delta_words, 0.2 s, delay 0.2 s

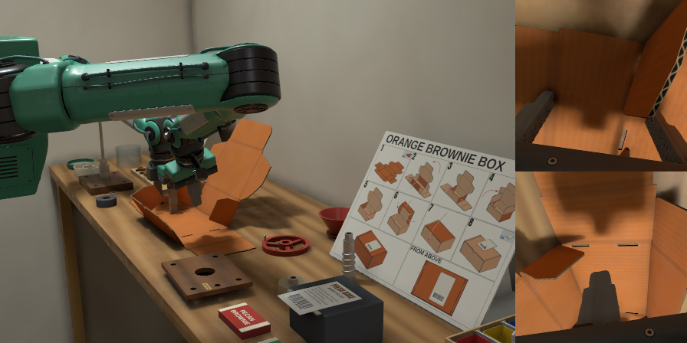R -158 424 1419, 3 91 41, -84 24 -48, 0. L -268 506 1653, 1 100 0, 48 0 -88, 100. Base. Camera 521, -1 24 97, 100 3 0

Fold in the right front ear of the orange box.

R left 53 down 3 near 72 tipnear 3 tipleft 4 L left 1 down 9 away 1 tipaway 0 open 1 B500500500
